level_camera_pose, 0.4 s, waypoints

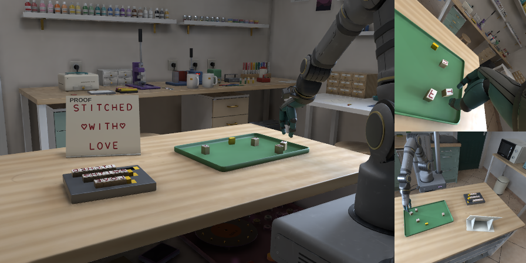R 265 248 1089, 0 100 -2, -25 2 97, 16, tips 13 19 104, 13 60 105, 5 36 62. Base. Camera 307, 0 22 97, 100 -1 0
R566562522500600498475502597016t500500500i500500500m500500500 B500500500

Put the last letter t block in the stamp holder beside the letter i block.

R567562521500600499534501594016
